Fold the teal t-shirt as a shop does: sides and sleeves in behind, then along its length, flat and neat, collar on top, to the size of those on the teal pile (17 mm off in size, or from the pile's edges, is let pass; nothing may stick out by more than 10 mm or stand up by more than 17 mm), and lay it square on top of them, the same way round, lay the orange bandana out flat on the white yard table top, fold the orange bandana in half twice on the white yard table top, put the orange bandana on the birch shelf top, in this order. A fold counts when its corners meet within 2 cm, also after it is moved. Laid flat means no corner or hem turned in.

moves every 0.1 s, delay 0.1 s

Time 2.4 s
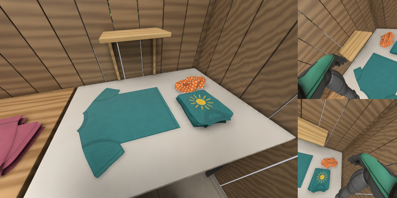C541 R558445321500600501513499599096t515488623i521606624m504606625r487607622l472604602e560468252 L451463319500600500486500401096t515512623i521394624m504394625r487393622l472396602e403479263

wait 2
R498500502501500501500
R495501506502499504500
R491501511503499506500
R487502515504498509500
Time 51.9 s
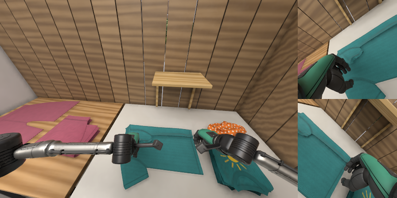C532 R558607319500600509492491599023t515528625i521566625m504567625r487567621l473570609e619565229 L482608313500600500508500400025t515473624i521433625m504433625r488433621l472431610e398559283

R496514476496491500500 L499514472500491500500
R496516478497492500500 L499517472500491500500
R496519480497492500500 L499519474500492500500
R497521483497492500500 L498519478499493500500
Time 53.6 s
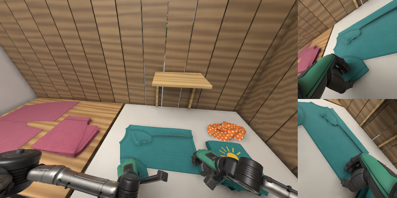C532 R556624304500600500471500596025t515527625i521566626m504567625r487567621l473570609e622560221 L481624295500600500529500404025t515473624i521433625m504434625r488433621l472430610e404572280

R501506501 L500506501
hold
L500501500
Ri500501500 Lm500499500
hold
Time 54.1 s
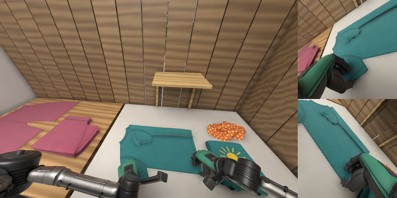C532 R556626304500600500471499596024t515527625i521566625m504567625r487567621l473570609e622562221 L482626295500600500529500404025t515473624i521434625m504434625r488433621l472431610e404572279

Ri500502500
R500501500t500506500i500496500m500496500r500496500l500495500 L500501501t500496500i500504500m500504500r500505500l500505500
R500502502 L499501502
R499502503m500496500r500496500l500495500 L499501503t500496500m500504500r500505500l500506500
R499502503t500505500i500495500m500496500r500496500l500495500 L499502503t500496500i500504500m500504500r500505500l500506500
R499502503t500505500i500496500m500496501r500496500l500495500 L499502504i500504500m500504500r500505500l500506500
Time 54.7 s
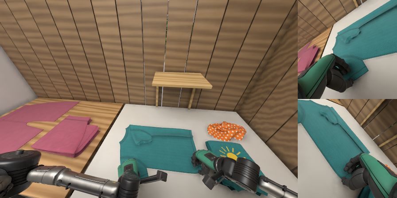C532 R556626305500600501471499596015t515532625i521562625m504563625r487564621l472565609e621562221 L481626296500600500529500404018t515470624i521437625m504437625r488438622l472436610e404572279

R500502503t500505500i500496501m500496501r500496500l500495500 L499502504t500496500m500504500r500505500l501506500
R499503503t500505499i500495500m500496500r500496500l500495500 L499502504t500496500i500504500m500504500r500505500l501506500
R499503503t500505500i500495500m500495500r500496500l500495500 L498502504t500496500i500503500m500504500r500505500l500506500
Rt500505500i500494500m500495500r500496500l500495500 Lt501495500i500503500m500504500r500505500l500506499
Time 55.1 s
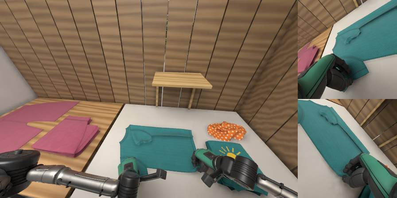C532 R555626306500600501471499596004t515537625i521556626m504557625r487559621l472559609e621563222 L481626297500600500529500404009t514467624i521442625m504442625r488444622l473443610e403572279

R500503501i500495500m500496500r500496500l500495500 L499503502t501495500i500503500m500504500r500505500l500506499
Rt500508499i500494499m500495500r500495500l500495500 Lt501495500i500503501m500504501r500505500
Rt500504499i500494498m500495500r500495500l501495500 Lt501495500i500503501m500504501r500505500
Ri500496499m500499500r500495500 Lt500494500i500505500m500505500
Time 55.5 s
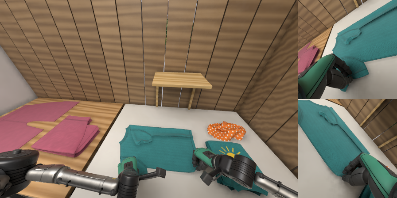C532 R555626307500600501471499596000t515538626i521552626m504553626r487554621l472552609e620564223 L481626298500600500529500404001t515463625i521446625m504447625r487450622l472450609e403571279

Rt501520493i499490496m500496498r500495500 Li500506499m500506500
Rt503534484i498483492m501492495l500499500 Lt501489497i499506498m500503499
Rt505544476i497477489m501489494 Lt503473489i498514494m501508496
Lt505460479i497521490m501511493
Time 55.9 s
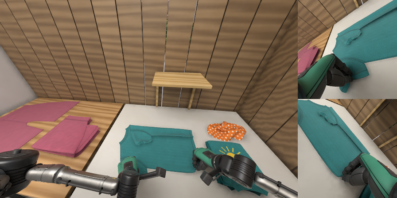C532 R555626307500600501471499596000t515538626i521551626m504553625r487548622l473549609e620564223 L481625299500600501529501404000t514463626i521448626m504450626r487453622l472451609e403571279

Lt506457476i498524488m501513493
hold
Ri498478489 L500502500
R501501500 L500499501499501500500
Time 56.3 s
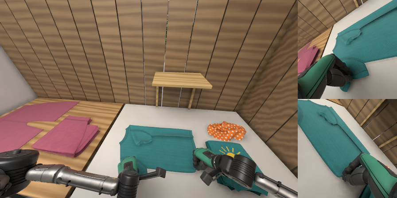C532 R555626307500600501471499596000t515539626i521550625m505552625r487547621l472549609e620564223 L481626298500600500529500404000t515460625i522448626m504451625r488453622l472451609e403571279

R500499500499501500500 L500493502
R500495501498502499500 L500485504498502500500
R500492502497503499500 L501478507498503499500e496488506
R500490504497503499500 L502475511497504499500e496485507
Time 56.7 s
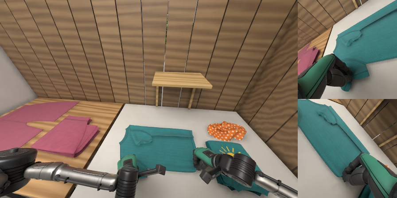C532 R555624307500600499473501596000t514543624i521547624m505552625r487547621l472549609e620564223 L481622299500600498527498404000t515460625i522448626m504451625r488453622l472451609e402570279

R500489506497504499500 L502475515497504499500e496485507
R501489507497504499500 L503476518496505499500
R501491508496505500500 L503479521495506500500
R502492510494508499500 L503480523493508500500
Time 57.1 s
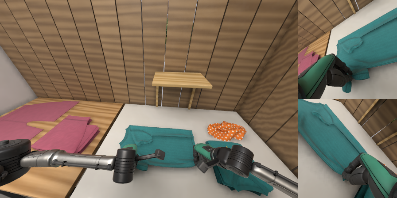C532 R555620309501600494478506597000t514543624i521547625m505552625r487547621l472549609e619565226 L482612305501600494521493402000t515460625i522448626m504451625r488453622l472451609e400564282

R502493511491512499500 L503482524492511499500
R501493511490514499500 L503483526491513499500
R501494511490514499500 L503485526490513499500
R501496510491511499500 L503487523491511499500
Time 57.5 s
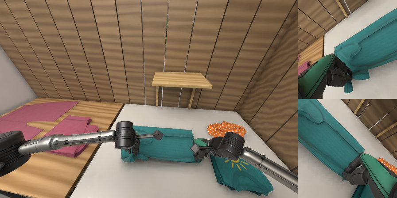C532 R556617313500598482495518598000t514543624i521547625m505552625r487547621l472549609e616570233 L483605314500598482505482402000t515460625i522448626m504451625r488453622l472451609e399559284

R501497508493508499500 L503491518494509499500
R501498505496505499500 L502495510497505499500
hold
hold
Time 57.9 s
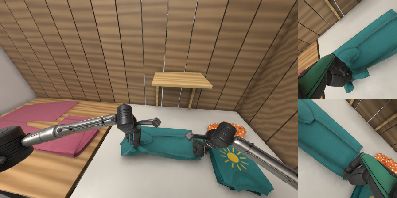C532 R556616315498597474505526596000t514543624i521548625m505552625r487547621l472549609e611572239 L484601320498597474495474404000t515460625i522448626m504451625r488453622l472451609e400556286

L499500500
hold
hold
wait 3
R500500502498502500500 L501499506498503500500
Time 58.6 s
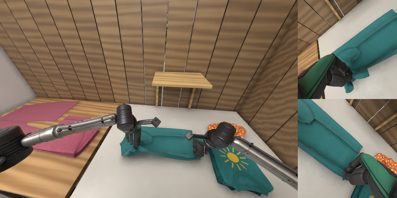C532 R556616315499597474505526596000t514543624i521548625m505552625r487547621l472549609e611572240 L483601320499597474495474404000t515460625i522448626m504451625r488453622l472451609e400556286

R501500504496505501500 L502499512495506501500e506495507
R501500508493507501500 L504499521491510502500
R502499510490509501500 L504500526489512502500
R502499511489510502500 L505502528488513502500
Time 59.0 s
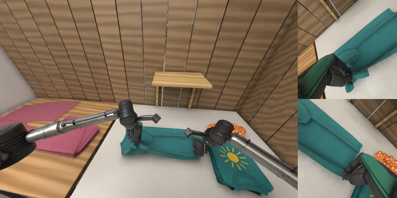C532 R557616317496595469510531595000t514544624i521548625m505552625r487547621l472549609e610573242 L484601324495595468488468406000t515460625i522448626m504451625r488453622l472451609e402555289

R502500510489511502500 L505504527488513503500
R502502510489511503500 L505508526488513503500
R503503510488511503500 L505513525488513504500
R503505510488510503500 L505517524489512504500
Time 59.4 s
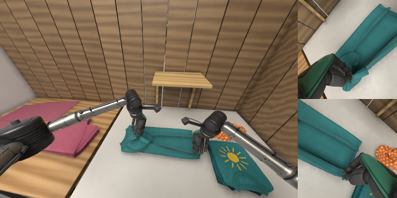C532 R557616320488589456522546586000t514544624i521548625m505552625r487547621l472549609e604575250 L486602335484587454473452417000t515460625i522448626m504451625r488453622l472451609e412554295

R502505509488510503500 L505517523490511504500
R502505509490510504500 L504518521491509504500
R502505508491509504500 L503519519493508504500
R503505507492508504500 L503519517494507504500
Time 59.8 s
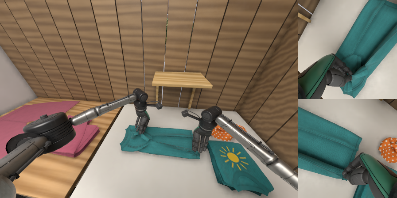C532 R557618324476580445531560573000t514544624i521548625m505553625r487547621l472549609e599575256 L487609344472578444464438430000t515460625i522448626m504451625r488453622l472451609e426555300

R502505506493507503500 L503518515495507504500
R502504504495506503500 L502514511496505503500
R501503503496504502500 L501511507497503502500
hold
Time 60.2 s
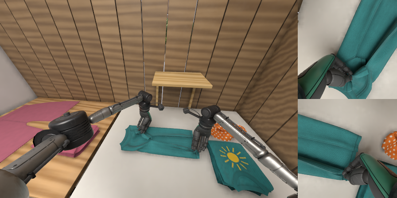C532 R558620326466572440535569563000t514545624i521548625m505553625r487547621l472549609e596575259 L488616350463572441462430439000t515460625i522448626m504451625r488453622l472451609e440555302

L500502501500501500500
hold
hold
hold
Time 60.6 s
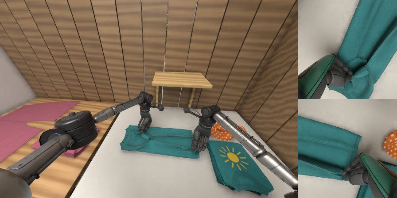C532 R558620326465571439535570562000t514545624i521548625m505553625r487547621l472549609e595575260 L488618351461571441461429441000t515460625i522448626m504451625r488453622l472451609e442555302

R501500501t506535480i497481490m500489495r500501500l500501500 L500500501t505461478i497523489m501511494r500499500
R501500502t504521489i499491496m500496497r500506501l499506501 L500501502t503474488i498513494m501503497r499494500l499494501
R500500503t502498498i500507500m499507499r500510500l499514501 L500501502t501498497i499495500m500491500r500487500l499487501
R500500504t501484501i499516501m500512500r500514500l499515501 L500501502t500511499i499487500m499486499r500484501l500482501
R500500504t501481501i499514500m500512500r501509499l500510500 L501501503t500514500i499488499m499486500r501490500l501487500
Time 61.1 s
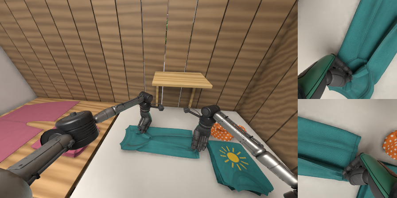C532 R558620327465571439535570562000t514545623i522551626m504555625r487552622l472555610e595575261 L488618351462571441461429441000t515459624i521445626m505448625r487447622l471445610e443555302

R501500503i499511500r500509500l501505499 L501500503t499514501i500490499m499490500r500493500
R500500503t500494500m500502500l501504499 L501499503t499506500i500497499m500497500
R500499503t500499500 Lt500501500r500497500
R500499503t500501500 L501499502i500501500m500501500
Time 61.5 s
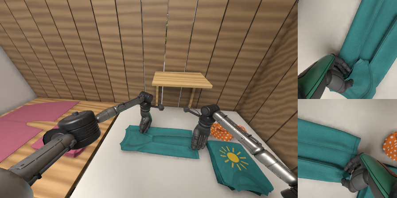C532 R558620328465571439535571562024t515527624i521565625m504566625r488564621l472566609e594575262 L488618352461571441461429441024t515472624i521434625m504434625r487435622l472433610e445555302

R501499503r500501500 L501499503
R501499503 L502498503
R501498503 L502498503
L501498501
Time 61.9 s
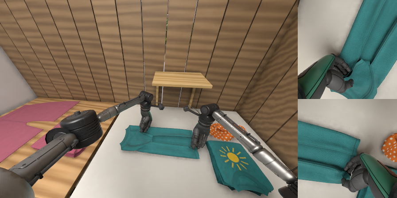C532 R559620330465571439535570562023t515528624i521566625m504566625r487566622l472568609e593574263 L489618354461571441461429441023t515472624i521434625m504435625r488434622l472432610e447555302

hold
hold
hold
R501500499503499499500e505497497 L500499502502499499500
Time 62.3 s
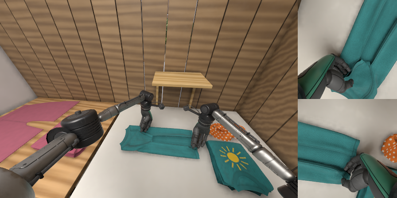C532 R559620330465571439535570562023t515528624i521566625m504566625r487566622l472568609e593574263 L489617354461571441461429441023t515472624i521434625m504435625r488434622l472432610e447554303

R501499499507497497500 L500498503504499498500
R502498497511495495500 L500497505507498496500
R501499496514494494500 L500496505508498495500
R501498497516494493500 L500494507509498494500
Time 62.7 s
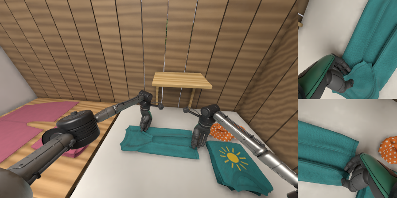C532 R560620330471579446535562570023t515528624i521566625m504566625r487566622l472568609e596574261 L489617356465576445460435435022t515472624i521434625m504435625r488434622l472432610e444555303

R501498497517493493500 L500494507509497494500
R501498497517493493500 L500493507510496494500
R501499497516493493500 L499492507511494494500e475498497
R500499498516493493500 L498490508512492494500
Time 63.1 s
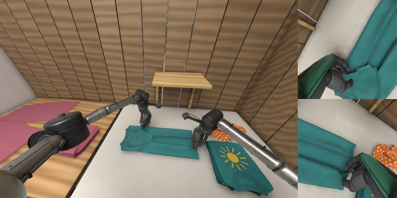C532 R561620330484592464533539586023t515528624i521566625m504566625r487566622l472568609e602575253 L490615359474585455458448426022t515472624i521434625m504435625r488434622l472432610e435556302

R500499499515493494500 L496489509513491494500
R500500503513494495500 L495488508513490494500
R501500508512494497500 L493488506513490494500
R502500512512494497500 L492489503512490495500
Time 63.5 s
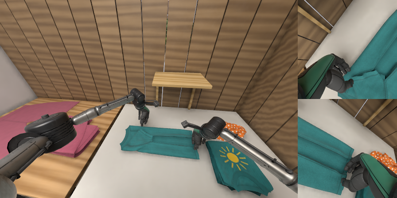C532 R561620331495598482527519594023t515528624i521566625m504566625r487566622l472568609e606575247 L488611363486594468466465413022t515472624i521434625m504435625r488434622l472432610e425555300

R502500514511494497500 L492491501510490497500
R503500517509494498500 L491492500508489498500
R503498518507494499500 L490493499507489499500
R503496515505493499500 L488493498506489499500
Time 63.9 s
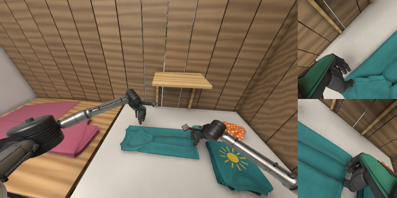C532 R562620338499600495519505598023t515528624i521566625m504566625r487566622l472568609e607575245 L485607364494598480478479405022t515472624i521434625m504435625r488434622l472432610e416555297

R501494510504491499500 L488494496506490499500
R500491505503487500500 L486494495506490499500
R499488501502484500500 L484494493506490500500
R498483500501483500500 L483494492506489500500
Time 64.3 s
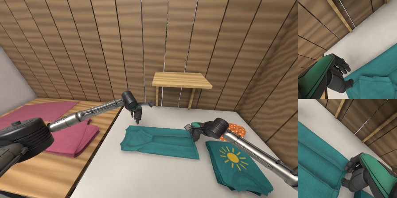C532 R563618342500600500504500600023t515528624i521566625m504566625r487566622l472568609e608574246 L480605363498599488492488401022t515472624i521434625m504435625r488434622l472432610e410555293

R496480500500483500500 L483495491506489500500
R495479501500484501500 L483497490506490500500
R496479501500485501500 L484497490505492500500e484496491
R497483500500488500500e505490504 L487498492504494499500
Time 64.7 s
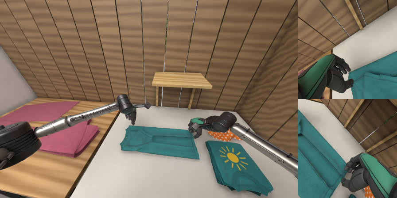C532 R561610342500600501481499598023t515528624i521566625m504566625r487566622l472568609e611569246 L473603359499600497507497400022t515472624i521434625m504435625r488434622l472432610e404555289

R497487500500492500500 L490498494502495499500
R498493500500496500500 L495499496501497500500
hold
L500500500
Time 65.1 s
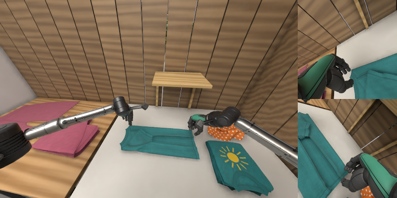C532 R560605342500600501471499596023t515528624i521566625m504566625r487566622l472568609e612566247 L470602357500600500512500401022t515472624i521434625m504435625r488434622l472432610e400554287

hold
hold
R500501499500497500500t500504500i500495500m500496500r500495500l500495500 L499501499500499500500t500496500i500504500m500505500r500505500l500505500
R499503499500494500500 L498503498500498500500
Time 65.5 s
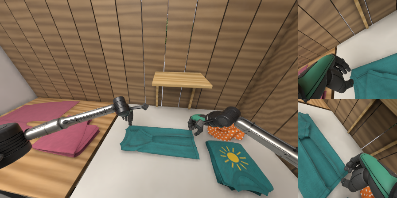C532 R560605342500600501471499596022t515528624i521566625m504565625r487566622l472568609e612566247 L470603357500600500512500401022t515472624i521435625m504435625r488434622l472433610e400554287

R499505499500490500500t500504500m500496500 L498505497500496500500t500496500i500505500
R498507499500487500500m500499500 L497506496500495500500i500501500m500501500
R498509499500483500500t501510497i500495498m500498499 L497508495500494500500t501490497i500505498m500502499
R497510499500481500500t499500500i500499500m500500501 L496509495500492500500t499500500i500501500m501500500
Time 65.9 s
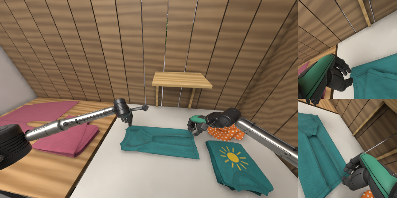C532 R559608341500600501456500590013t515533624i521561625m504561625r487561622l472563609e612566247 L469605356500600500518500402013t515467624i521439625m504439625r488439622l472437610e400554286

R497509499500480500500t500506498i500496499m500498499 L496509495500492500500t500495498i500503499m500502499
R497509499500480500500t499496502i500502501m500500501 L496508495500492500500t501492497i500505499m500503499
R497508499500480500500t500502500i500499500m500499500 L496508495500492500500t500502501i500499501m500499501
R497508499500480500500t500496502i500503501m500500501 L497508495500492500500t500500501i500499500m500499500
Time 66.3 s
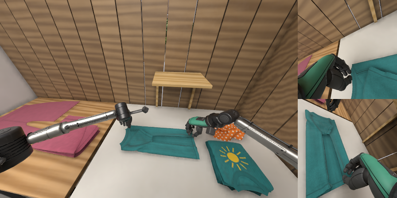C532 R558612341500600500433500574008t515536624i521558625m504560625r487561622l472563609e611567248 L467608354500600500529500404001t516459621i521444624m504442624r488439622l472437610e400556286

R498508498500480500500 L497508496500492501500t499507503i500496501m500498501
R497508498500480500500 L497508496500492501500
R497506499500480500500t500499500 L497507497500492500500
R497505499500480500500 L497507497500492500500
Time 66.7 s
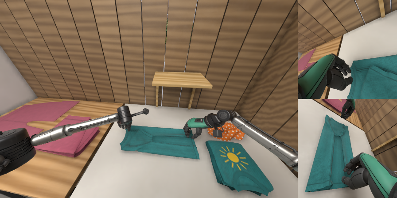C532 R557615341500600500415500553012t515533625i521560625m504560626r487561622l472563609e608568251 L466612352500600500540500408010t515465624i521440625m504440625r488439622l472437610e401558286

R497505499500480500500 L498507497500493500500t500501500
R497505498500480500500 L498507497500494500500
R497504499500480500500 L498506497500495500500
R498504499500481500500 L498506497500496500500
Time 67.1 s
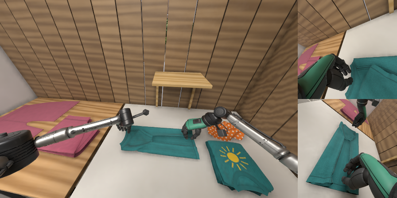C532 R556617340500600500404500527012t515533625i521560625m504560626r487561622l472563609e604569256 L465615351500600500548500412012t515466624i521440625m504440625r488439622l472437610e403560286

R497504499500481500500 L498506497500496500500
R497503499500481500500 L498506498500496500500
R496503499500480500500 L498506498500496500500
R497503499500481500500 L499506498500496500500
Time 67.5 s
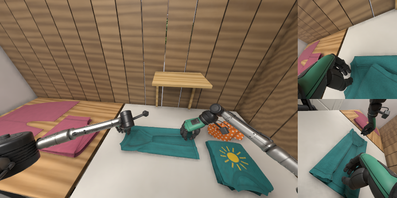C532 R555618340500600500400500501012t515533625i521560625m504560626r487561622l472563609e599569262 L464617351500600500553500415012t515467624i521440625m504440625r488439622l472437610e403561286

R497502499500481500500 L499505498500496500500
R498501499500483500500 L499504498500496500500
R497501499500485500500 L499504499500496500500
R498501499500487500500 L499503499500497500500
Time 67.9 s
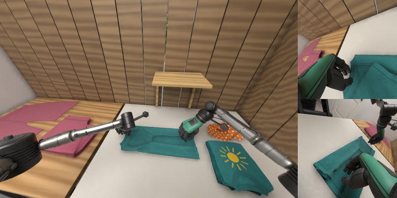C532 R554619339499600500403499475012t515533625i521560625m504560626r487561622l472563609e594567268 L464619350500600500558500418012t515467624i521440625m504440625r488439622l472437610e404563286

R498501500500490499500 L499502500500498500500
R499500500500493499500 L500501500
hold
R500500499500499500500
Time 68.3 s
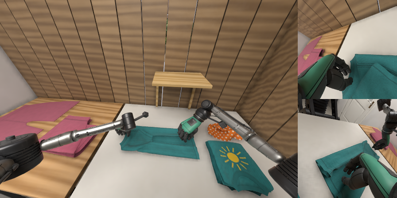C532 R553620339500600500407500463012t515533625i521560625m504560626r487561622l472563609e590566271 L464620350500600500560500420012t515467624i521440625m504440625r488439622l472437610e405563286

hold
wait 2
R500503500 L500503499
R500507500 L500506499e501499501
R500511500 L500510499
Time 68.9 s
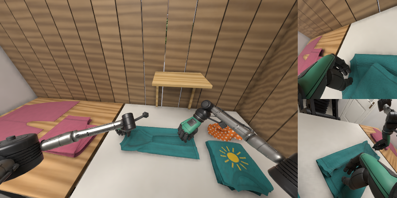C532 R553621339500600500407500463012t515533625i521560625m504560626r487561622l472563609e590566272 L464621350500600500560500420012t515467624i521440625m504440625r488439622l472437610e405564286

R500511500 L500510501
R500511499 L499511500
R500509500 L500508500
L500505499
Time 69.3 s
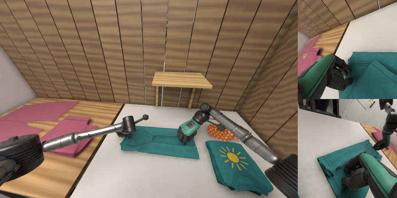C532 R553625339500600500407500463012t515533625i521560625m504560625r487561622l472563609e588567272 L464625350500600500560500420012t515467624i521440625m504440625r488439622l472437610e405564286

R500504500
R500504500m500501500
hold
Rt499501500
R500504499500501500500 L500502501
R500504497500502500500i501500500e506500496 L500502503499501500500i501499501
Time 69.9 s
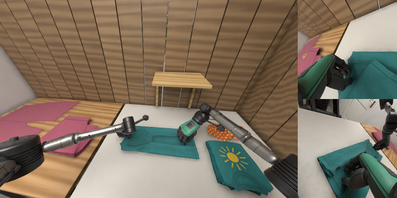C532 R553625340500600500407500463012t515533624i521560625m504560625r487561622l472563609e588568272 L464626350500600501560500420011t515466624i521440625m504440625r488439622l472437610e405565286

R500504495500503500500 L501502505500503500500
R500504492499504500500 L501502507500505500500m500499501
R499504490499506501500 L502502509500506500500
R499504488499507501500t502501499 L502502510499507500500i500497501
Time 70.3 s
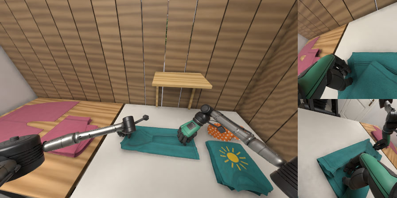C532 R553625338500600501406500466011t513533624i521559625m504560625r487561622l472563609e591568270 L464626352500600501557500418011t515467624i521441625m504440625r488439622l472437610e406564286

R498503486499508500500i500502501 L504502512499508500500t501500501
R497503483499509500500t503500500m499502501 L504503514500509500500m500498501
R497503482499511500500 L506503515500511500500t501500500i500496501
R497503481500512500500t502499501 L506503516500512500500
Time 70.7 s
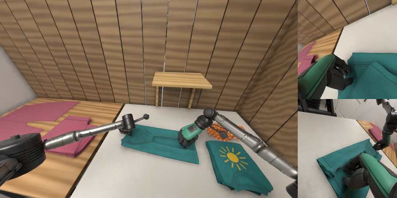C532 R552625333500600501403500476010t515534624i521559625m504560625r487561622l472563609e597570263 L465626356500600500548500412012t514467625i521441626m504440625r488439622l472437610e406564287

R496503480500512500500 L508503517500512500500i500497500
R494504480499513500500i500503500m500501500 L509503517500512500500m500498500
R493504480499513500500 L511503516500513500500
R493503480499513500500m501501500 L511503516500513500500e506496506
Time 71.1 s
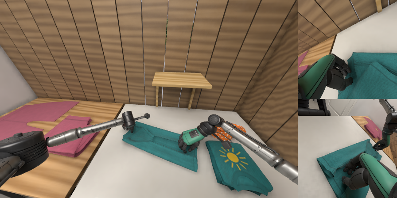C532 R550625326500600501400500493011t515534624i521559625m503561625r487561622l472563609e604572254 L468626363500600500533500406012t515467625i521440625m504440625r488439622l472437610e408563289

R492503479499512501500 L511503515500513500500
R492503480499512501500 L513503515500512500500
R491503481499513501500 L514503514499513500500
R491503481499513500500 L515503514500513500500i500498501
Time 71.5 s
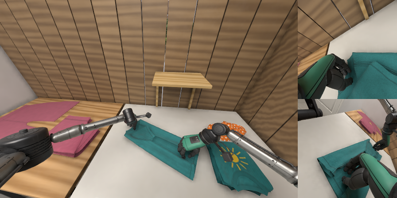C532 R547625318500600501400500510012t515534624i521561625m504561625r487561622l472563609e609572245 L473625369500600501516501401013t515467624i521439625m504439625r488439622l472437610e411562291

R492503485499510500500m500500501 L512503511500510500500m500500501
Ri499500501 L507503506500505500500t501499499
R498503497t501499500
L500503500
